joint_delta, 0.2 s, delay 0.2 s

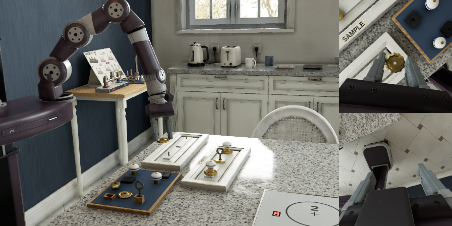R joints 30 0 4 130 0 46 -30, 288 -319 286, 0 0 -100, 0 -100 0, 94. L joints 32 37 12 111 56 24 54, 427 329 110, 26 -24 -94, -66 -75 0, 43. Torso joints 784. Base. Camera 1188 -900 551, -50 84 -24, 86 50 -3

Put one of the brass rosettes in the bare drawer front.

R500500500500499499501500 L566549527447541482455494 B500500500
